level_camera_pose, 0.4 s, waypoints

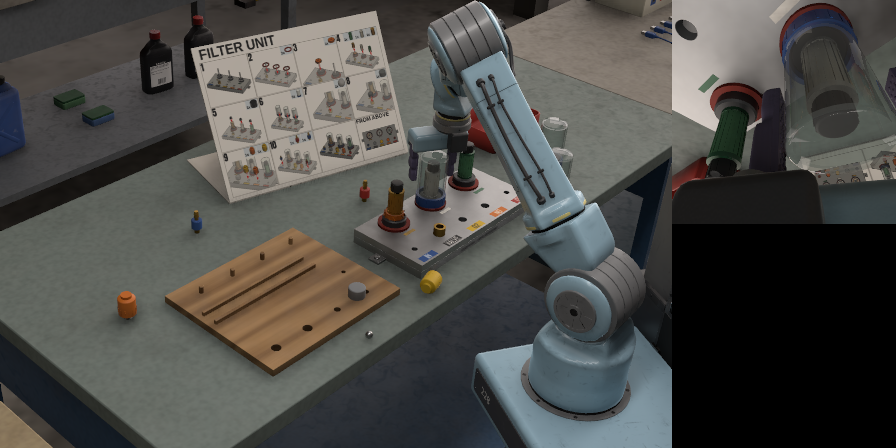R 242 967 1683, 0 100 0, -96 0 -29, 62. Base. Camera 1918, 2 55 84, 100 -4 0
R561742671500600500404500471062 B500500500

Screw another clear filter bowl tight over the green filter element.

R561731671500600500405500470062
